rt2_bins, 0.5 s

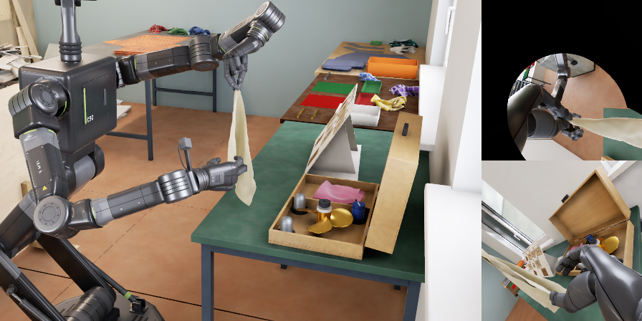R 535 -113 1024, -19 98 -10, 98 19 -1, 35, tips 15 22 125, 23 72 125, 6 72 125, -10 40 66, -21 39 60. L 522 24 1201, 15 -31 -94, 80 60 -7, 0, tips 15 -43 125, 26 -49 125, 8 -50 126, -10 -43 56, -22 -42 51. Base. Camera 930 -1431 1556, -24 90 -36, 96 27 2

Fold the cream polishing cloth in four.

0 128 128 118 138 129 130 164 128 128 128 128 128 128 128 128 128 128 128 128 128 128 128 128 128 128 128 128 128 255 128 128 128 128 128 128 128 128 128 128 128 128 128 128 128 128 128 128
